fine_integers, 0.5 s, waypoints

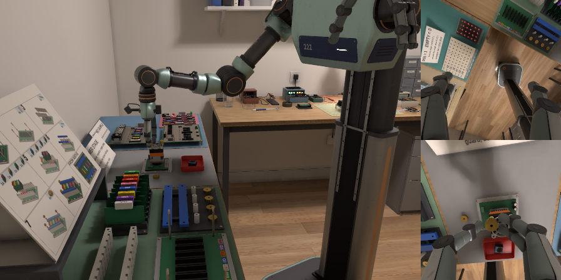R 576 -362 111, 0 0 -100, -45 -89 0, 26, tips 0 -22 145, 12 21 146, -12 20 147. L 411 363 495, 0 0 -100, 0 -100 0, 126, tips 0 75 145, 12 -74 147, -12 -74 147. Base. Camera 948 782 526, -45 -83 -33, -88 48 0
57619,-36235,11066,-30520,7316,-55,2583,0,-2232,14508,1152,2085,14647,-1151,2037,14690,41072,36250,49527,31405,2,-30,12610,0,7514,14544,1152,-7409,14653,-1151,-7409,14652,0,0,0

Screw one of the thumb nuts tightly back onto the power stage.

57439,-36255,11050,-29700,-10212,15,2668,0,-2237,14545,1151,2087,14690,-1152,1973,14688,41077,36213,49538,31407,1,-15,12610,0,7514,14544,1151,-7410,14652,-1152,-7410,14652,-5,-6,2
